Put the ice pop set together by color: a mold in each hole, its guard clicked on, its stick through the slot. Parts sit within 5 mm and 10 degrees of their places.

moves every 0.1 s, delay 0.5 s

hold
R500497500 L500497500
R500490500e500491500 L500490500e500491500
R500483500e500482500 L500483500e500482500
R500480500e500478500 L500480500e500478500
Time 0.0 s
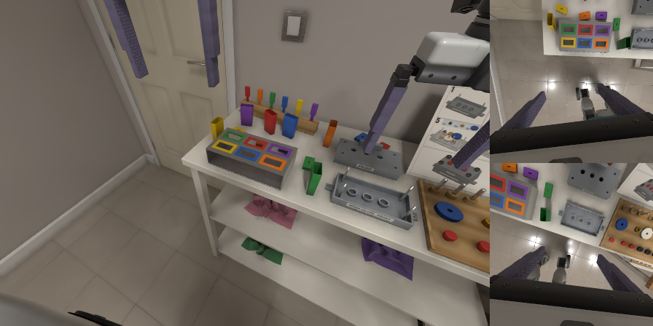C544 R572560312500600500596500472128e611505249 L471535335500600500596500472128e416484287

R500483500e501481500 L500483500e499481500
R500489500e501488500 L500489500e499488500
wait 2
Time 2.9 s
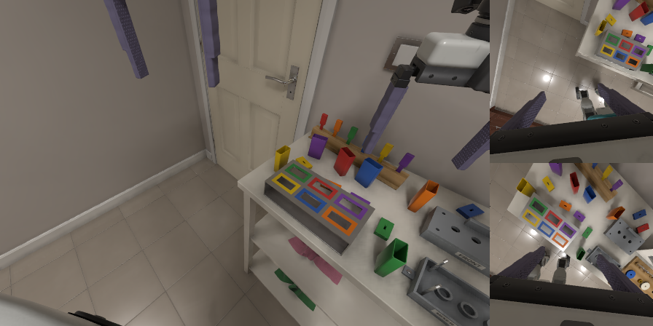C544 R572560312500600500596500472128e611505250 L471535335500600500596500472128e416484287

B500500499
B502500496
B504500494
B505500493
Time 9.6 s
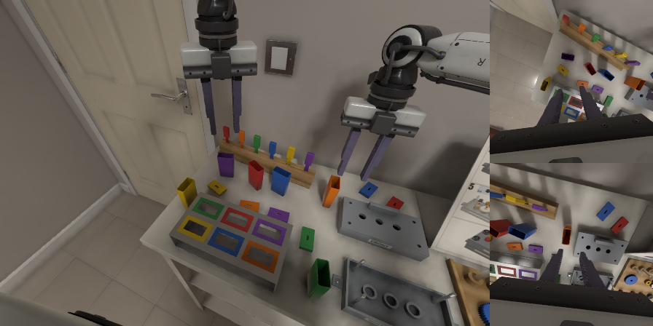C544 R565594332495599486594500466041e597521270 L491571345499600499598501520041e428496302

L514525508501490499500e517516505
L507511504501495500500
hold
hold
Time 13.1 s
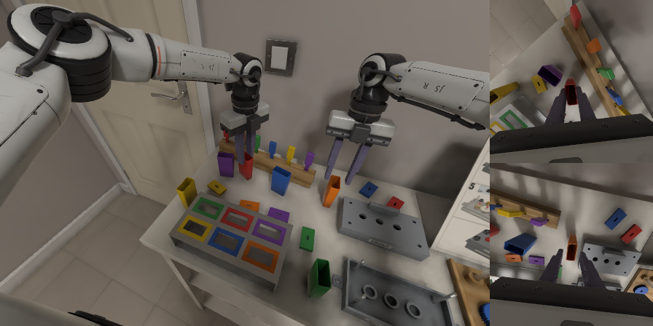C544 R563603338494599484593500465041e587530276 L501607362500600500578500563024e447521314

L495491442499486500500
L494498440498486500500e485480485
L494503443498486500500
R500500500 L495508458499489500500
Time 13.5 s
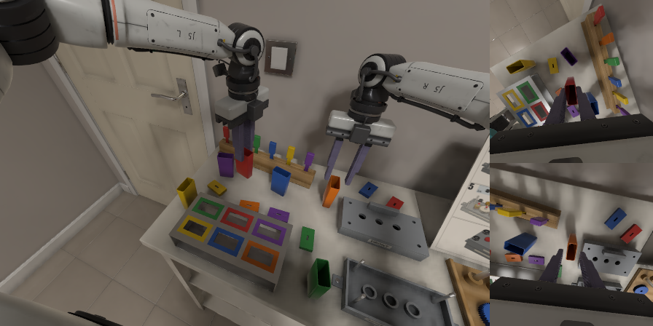C544 R563603338494599484593500465041e587530277 L500591348500600501564499577024e438508310

L498510474499493500500
L499507488
L500503496
hold
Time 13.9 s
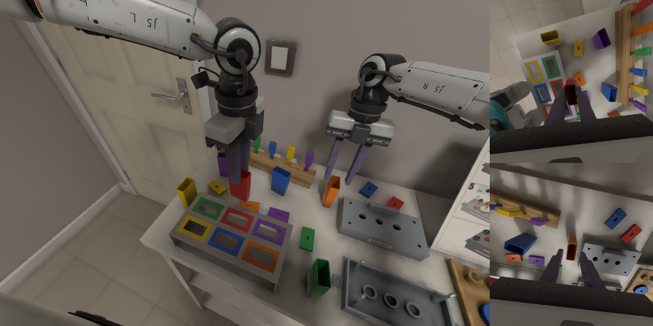C544 R563603338494599484593500465041e587530277 L498588326500600501549499587024e429498303

hold
R500513500 L500508500
R500525500499499500500 L500515500
R500520500 L500512500
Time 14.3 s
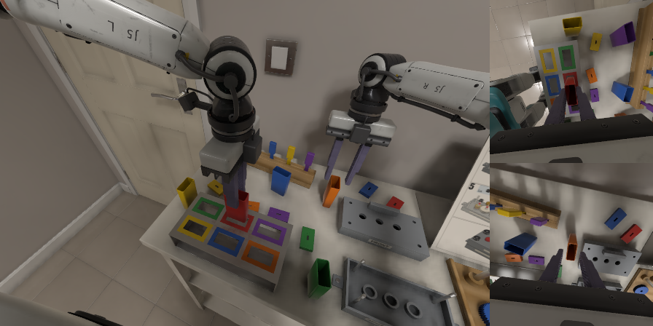C544 R563603338494599484593500465041e588530276 L496591313500600500539500592024e427495301

R500507501500499500500 L500504500
R500500500
hold
L500503501
L500519501
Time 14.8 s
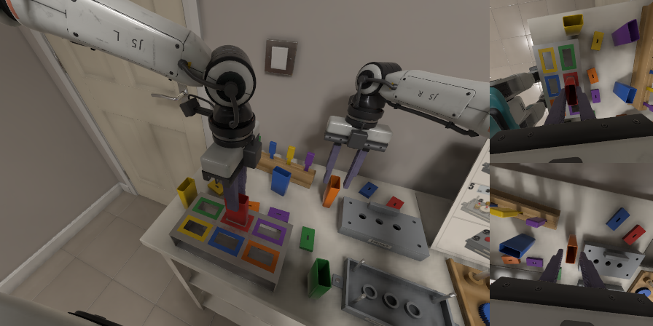C544 R563608338494598483594500465041e587533277 L496594313500600500539500592024e428496302

L500534500e507520514
L500534500e506521514
L500524500e505514508
L500511500
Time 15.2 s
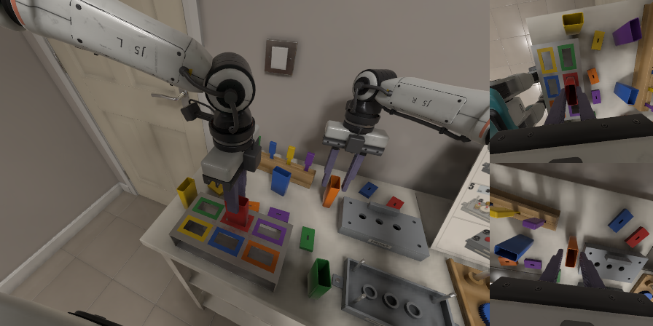C544 R563610338494598483594500466041e587534277 L496595313500600500539500592024e428497302

L500503499
hold
hold
L500500500500500500500
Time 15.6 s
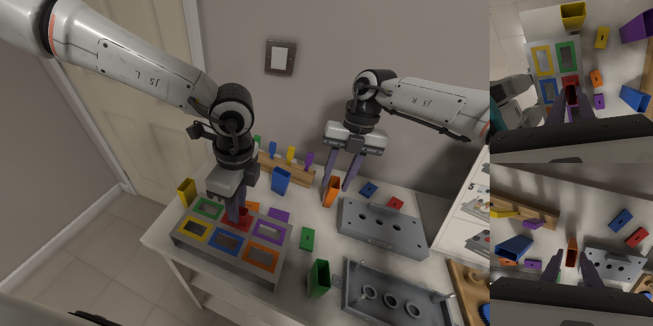C544 R563610338494598483594500466041e587534277 L496607313500600500539500592024e431503307

hold
hold
hold
R500500500500500500480 L500500500500500500540
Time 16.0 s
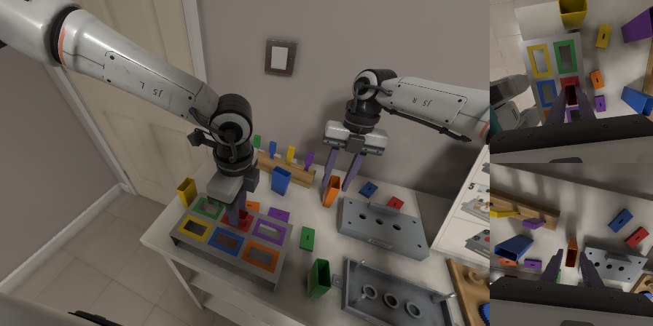C544 R563610338494598483594500466041e587534277 L496609313501600500539499592024e431504307

L500500500500500500540
L500500500500500500540
L500500500500500500540
L500500500500500500531
hold
R500499500 L500499500
R498486498500508500500 L500490500
R494470496500517500500 L499478501
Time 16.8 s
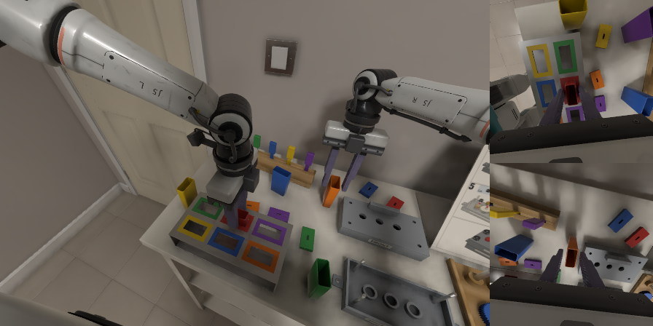C544 R563610338494598483594500466041e587533277 L496609313501600501539499592036e431504307

R484459488500525500500 L484477509
R473456478500531501500 L466485521499501501500e460509495
R463462470500534501500 L454495529e452521496
R457472464499535501500 L452501532500501500500e452527494
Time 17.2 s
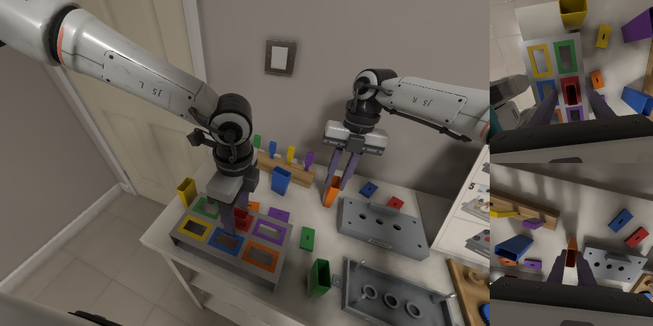C544 R563609337494598483593500465024e587533277 L496609313500600500539499592067e431504307

R454482460499535501500 L451504532e458524490
R453489459499535501500e505475486 L452505531500502501500e463525489
R452496459499535501500e498474489 L462505525e473521492
R452500459499535501500 L473505517
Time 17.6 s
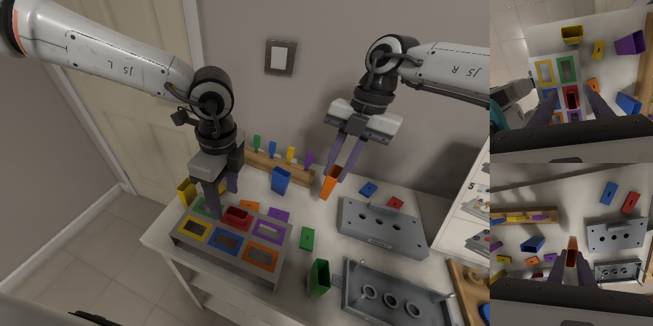C544 R556594333489599487576500436024e593523273 L489601317500600500540500592067e421504305

R453504459499535501500 L486502509
R454508460499535501500
R461512466499530501500e472475499 L500500501
R471513475499523501500 L500500500501500500500
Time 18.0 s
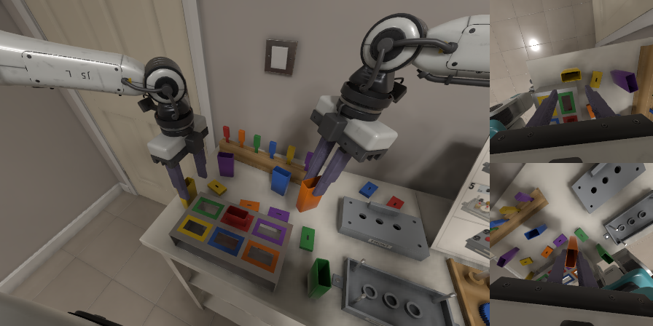C544 R535585314484599496528501404024e599512265 L466602332501600499542500591067e402515301

R484509486499514501500
L501500500
R500501500
hold
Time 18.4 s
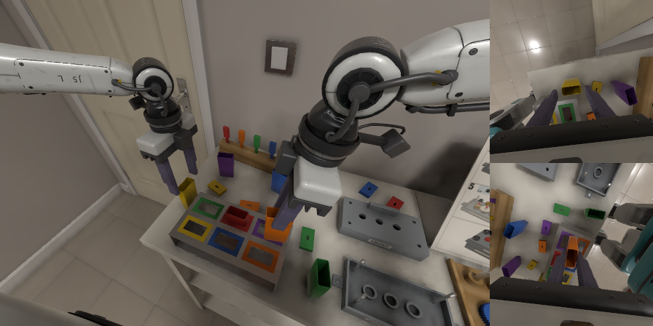C544 R515587296483598504477500403024e592500263 L461603335500600499542501591067e397518299

hold
hold
R500508501 L499513501
R500515501 L499525501500499500500
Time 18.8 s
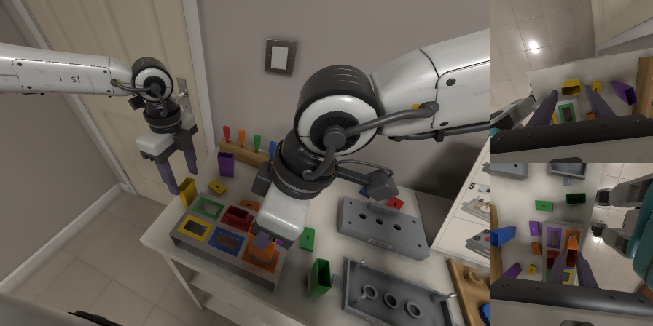C544 R509590291483598506461499408024e585495262 L461603335500600500542500591067e397518299

R500512500 L499520500
hold
hold
hold
R500519501
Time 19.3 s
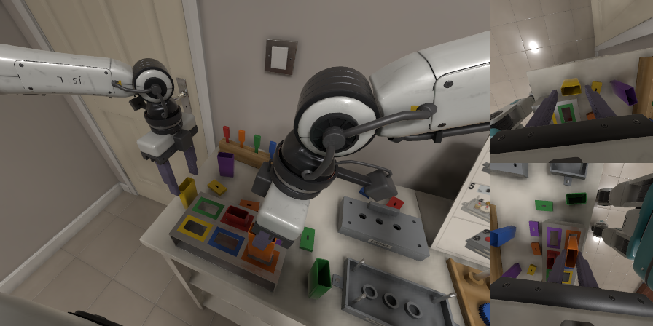C544 R509592292483598506461499408024e585495263 L461605336500600500542500591067e397519300

R500536501
R500535500
R500523500
R500511500
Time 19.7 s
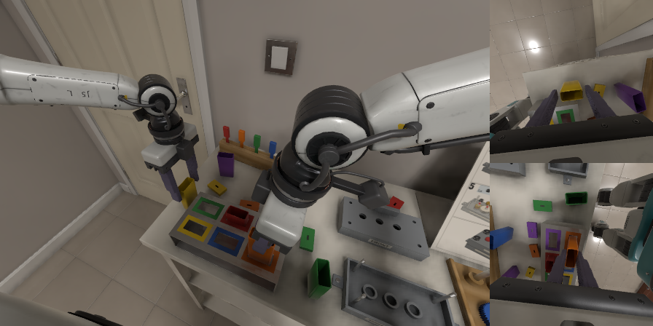C544 R509595291483598506461499408024e584496264 L460610336500600500541500591067e398521300

hold
hold
R500500500500500500517 L500500500500500500479
hold
